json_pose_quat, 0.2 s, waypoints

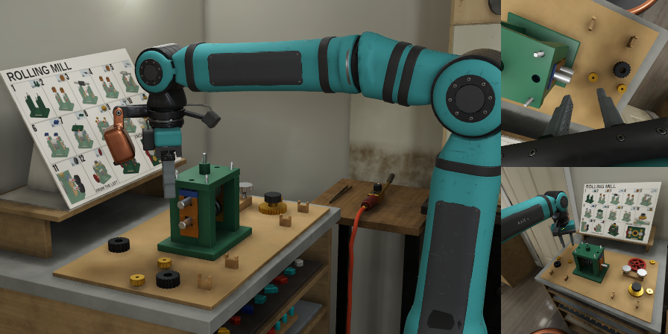R 552 -61 160, 0 -1 -100, -47 88 -1, 39. Camera -54 1172 576, 33 -91 -27, -94 -34 0
{"arm": {"position": [0.552, -0.061, 0.160], "rotation": [0.001, 0.243, -0.970, 0.004], "gripper": 0.039}}

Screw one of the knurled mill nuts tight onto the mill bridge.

{"arm": {"position": [0.555, -0.040, 0.089], "rotation": [0.002, 0.327, -0.945, 0.000]}}
